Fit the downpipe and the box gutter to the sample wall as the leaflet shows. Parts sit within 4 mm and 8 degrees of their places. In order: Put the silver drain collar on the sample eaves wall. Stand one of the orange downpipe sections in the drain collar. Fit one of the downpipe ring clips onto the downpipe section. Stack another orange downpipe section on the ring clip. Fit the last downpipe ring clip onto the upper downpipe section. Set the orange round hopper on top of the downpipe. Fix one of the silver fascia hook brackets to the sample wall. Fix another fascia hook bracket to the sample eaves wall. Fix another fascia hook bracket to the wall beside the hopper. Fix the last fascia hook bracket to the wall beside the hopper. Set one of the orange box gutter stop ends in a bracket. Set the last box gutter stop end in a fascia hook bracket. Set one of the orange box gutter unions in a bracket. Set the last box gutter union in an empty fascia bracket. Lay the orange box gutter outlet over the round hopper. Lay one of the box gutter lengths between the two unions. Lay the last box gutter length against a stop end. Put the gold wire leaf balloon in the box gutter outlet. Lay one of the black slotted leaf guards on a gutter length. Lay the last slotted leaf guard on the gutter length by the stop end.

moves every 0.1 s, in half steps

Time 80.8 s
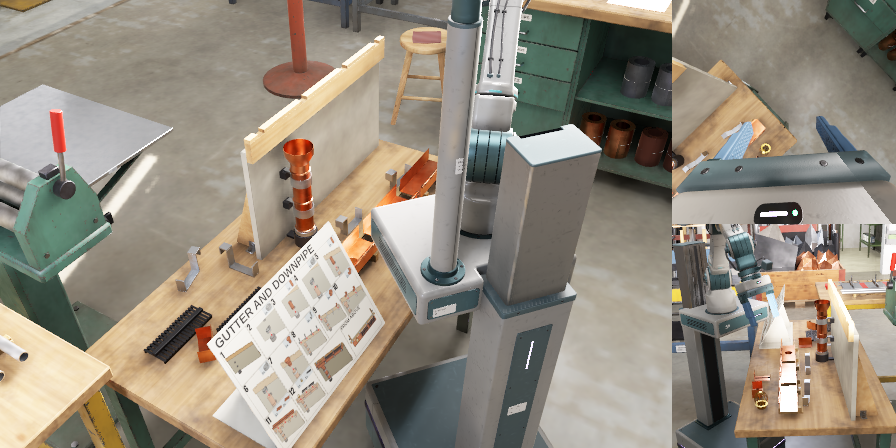C540 R598690702488594533593499536091e590623598

R497498499 B500500583
B500500586
B500500588
R500500500 B500500588
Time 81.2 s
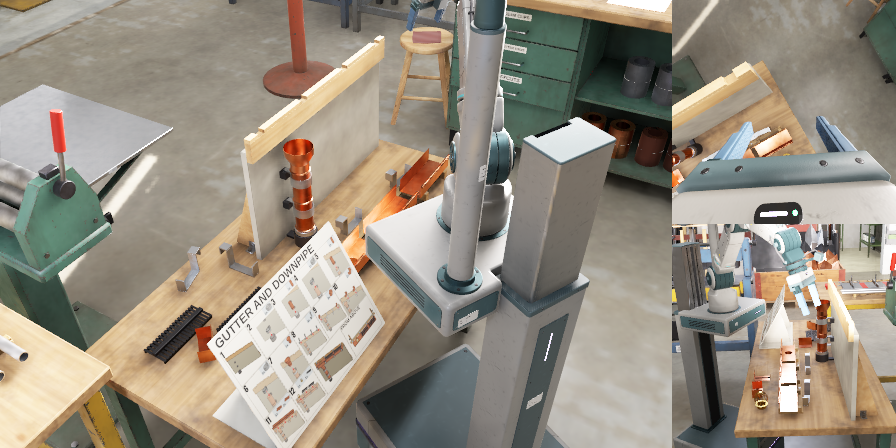C540 R553690702481594529582499557091e571623598

B500500588
B500500585
B500500581
B500500576
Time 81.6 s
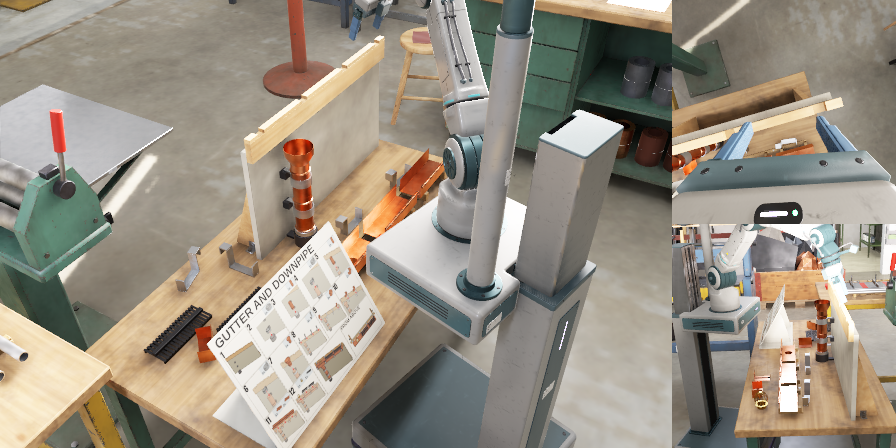C540 R512690691474594524567499575091e552623594

B500500569
B500500561
R502500499 B500500552
R503500501 B500500543
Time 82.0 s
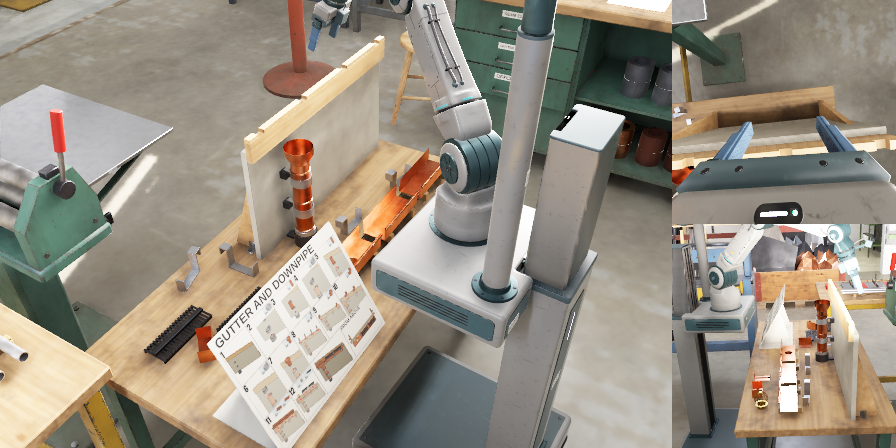C540 R484690677471594519553499585091e539623588

R503500501 B500500532
R503500501 B500500521
R503500501 B500500510
R503500503
